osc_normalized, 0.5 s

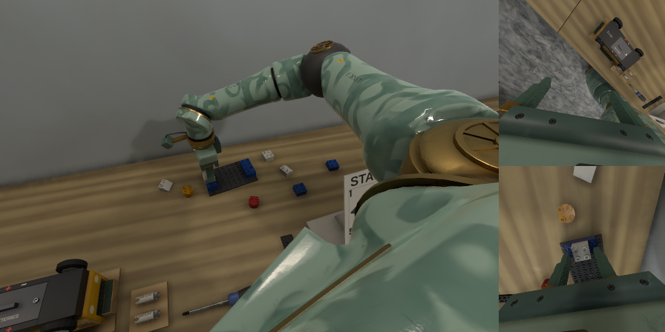R 501 -273 59, -1 1 -100, 93 -38 -1, 44. L 372 374 427, 0 0 -100, 0 -100 0, 110. Base. Head -45 50. Camera 111 -55 599, 45 -45 -77, -71 -71 0

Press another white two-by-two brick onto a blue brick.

[-0.075, -0.294, 0.198, 0.000, -0.005, 0.018, -0.05, 0.000, 0.000, 0.000, 0.000, 0.000, 0.000, -1.00, 0.000, 0.000, 0.000, 0.000, 0.000]
